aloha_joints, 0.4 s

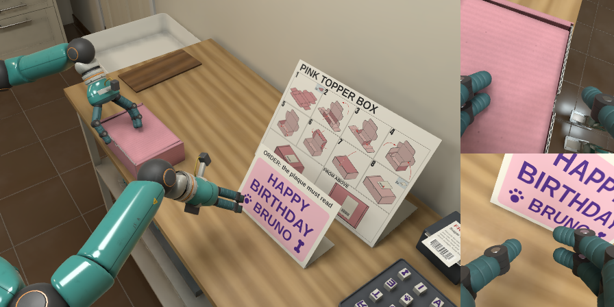R joints 50 76 -35 100 57 -60 94, 603 -395 125, 67 -2 -75, 41 -83 39, 30, tips 0 -24 145, 12 23 146, -12 23 146. L joints 62 32 -31 90 77 -81 70, 519 4 99, 8 -62 -78, -95 -27 12, 87, tips 0 52 146, 12 -51 147, -12 -54 146. Torso joints 474. Base. Camera 239 -939 912, 41 60 -69, 83 -56 0
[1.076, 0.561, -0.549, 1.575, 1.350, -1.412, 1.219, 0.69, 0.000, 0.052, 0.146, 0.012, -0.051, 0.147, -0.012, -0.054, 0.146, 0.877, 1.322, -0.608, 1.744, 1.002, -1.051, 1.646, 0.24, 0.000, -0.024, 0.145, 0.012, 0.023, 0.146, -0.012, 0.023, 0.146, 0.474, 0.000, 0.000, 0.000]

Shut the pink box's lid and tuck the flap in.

[1.073, 0.553, -0.550, 1.558, 1.368, -1.424, 1.227, 0.55, 0.000, 0.052, 0.146, 0.012, -0.051, 0.146, -0.012, -0.036, 0.147, 0.778, 1.400, -0.675, 1.713, 0.582, -0.877, 1.526, 0.23, 0.000, -0.024, 0.146, 0.012, 0.022, 0.146, -0.012, 0.023, 0.146, 0.474, 0.000, 0.000, 0.000]
